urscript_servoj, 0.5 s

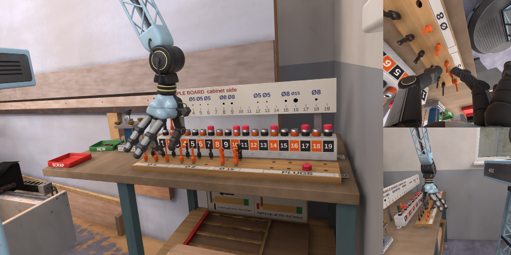R joints 20 54 -29 122 75 34 109, 449 -325 76, 8 15 -98, -76 65 4, 21, tips 0 -23 176, 30 125 157, 0 21 178, -30 124 157. Torso joints 677. Base. Camera -398 -556 311, 97 16 -20, 14 -98 -10
servoj([0.3442, 0.9346, -0.5097, 2.1359, 1.3122, 0.5981, 1.9086])
rq_move(220)
set_thumb([0.000, -0.023, 0.176])
set_index([0.030, 0.125, 0.157])
set_middle([0.000, 0.021, 0.178])
set_ring([-0.030, 0.124, 0.157])
set_torso([0.677])
set_base([0.000, 0.000, 0.0000])

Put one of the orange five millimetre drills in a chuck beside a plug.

servoj([0.3674, 0.9864, -0.4769, 2.1171, 1.3789, 0.5775, 1.8501])
rq_move(255)
set_thumb([0.000, -0.016, 0.176])
set_index([0.030, 0.126, 0.156])
set_middle([0.000, 0.010, 0.177])
set_torso([0.678])
set_base([0.000, 0.000, -0.0003])
